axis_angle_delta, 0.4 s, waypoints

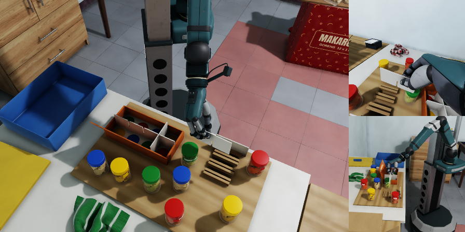R -3 -627 953, 35 -41 -84, -67 -74 8, 0, tips 15 40 124, 21 53 125, 4 54 125. Base. Camera -161 -1074 1632, 8 61 -79, 99 -13 0

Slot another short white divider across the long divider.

position: -1.8 -0.2 0.2; rotation: 0.00 0.01 -1.00 1.4; thumb: 0.1 0.9 -0.3; index: 0.0 -0.6 -0.2; middle: 0.0 -0.2 -0.1
base: 0.0 0.0 0.0
